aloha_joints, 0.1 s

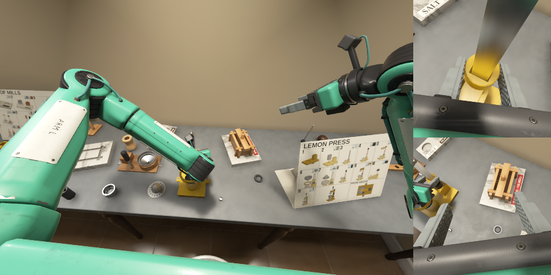R joints 55 46 -21 128 -105 96 20, 535 -211 447, 54 46 -70, 65 -76 -1, 80. L joints 95 16 -129 117 -146 90 138, 570 106 149, 75 27 -60, 35 -94 1, 41. Torso joints 729. Base. Camera 136 5 702, 69 6 -72, 9 -100 0
[1.665, 0.283, -2.247, 2.037, -2.547, 1.577, 2.401, 0.37, 0.959, 0.801, -0.358, 2.236, -1.826, 1.667, 0.343, 0.73, 0.729, 0.000, 0.000, 0.000]

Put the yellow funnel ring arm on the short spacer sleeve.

[1.625, 0.276, -2.264, 2.009, -2.578, 1.568, 2.412, 0.28, 0.929, 0.808, -0.357, 2.247, -1.840, 1.649, 0.336, 0.73, 0.739, 0.000, 0.000, 0.000]
